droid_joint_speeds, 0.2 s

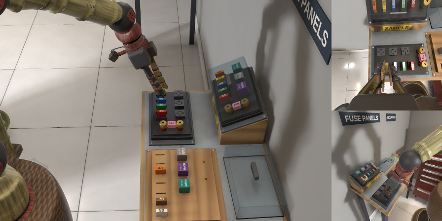R joints -54 -9 44 91 -25 41 63, 421 414 67, 38 5 -93, 13 -99 0, 8. Torso joints 86. Camera 548 -599 906, -8 73 -68, 99 10 0

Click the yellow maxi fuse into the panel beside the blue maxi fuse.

[0.00, 0.01, 0.03, 0.01, -0.03, -0.05, 0.04, 1.00, 0.000]
